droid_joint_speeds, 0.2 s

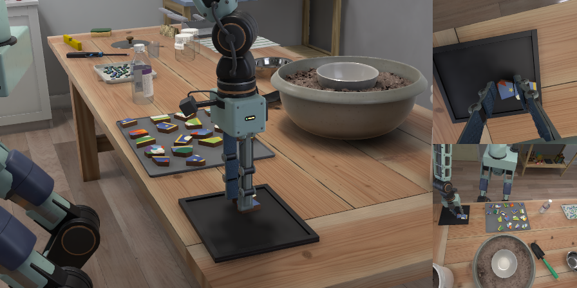R joints 30 55 6 96 -10 29 -36, 492 -225 40, 0 0 -100, -30 95 0, 39. Torso joints 270. Base. Camera 359 -1178 510, 9 93 -37, 99 -11 -3

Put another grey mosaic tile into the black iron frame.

[0.00, 0.00, 0.00, 0.00, 0.00, 0.00, 0.00, 0.65, 0.000, 0.000, 0.000, 0.00]
